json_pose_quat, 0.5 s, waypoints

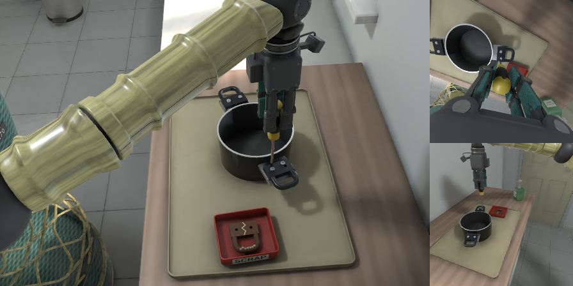R 834 -65 242, 1 0 -100, 33 -94 0, 27. Camera 845 -688 836, -13 67 -73, 99 14 -5
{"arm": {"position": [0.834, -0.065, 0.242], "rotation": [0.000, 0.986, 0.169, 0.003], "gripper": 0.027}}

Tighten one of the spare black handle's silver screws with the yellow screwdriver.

{"arm": {"position": [0.835, -0.066, 0.233], "rotation": [0.000, 0.997, 0.079, 0.003], "gripper": 0.018}}
